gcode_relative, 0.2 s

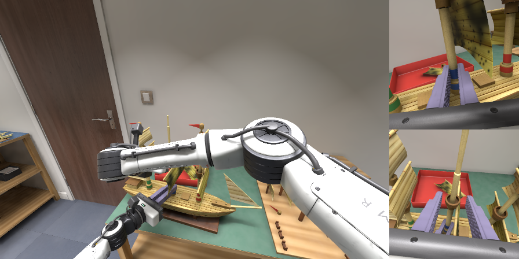R 639 19 299, 77 -37 -51, -43 -90 0, 47. L 663 10 132, 74 -67 -9, -67 -74 0, 15. Base. Camera 162 -14 623, 91 -14 -40, -15 -99 0

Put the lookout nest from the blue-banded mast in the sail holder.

T1 G91 G1 X0.4 Y0.6 Z-0.2
T2 G91 G1 X0.0 Y0.0 Z0.0 A0.0 B0.0 C0.0 S0.0
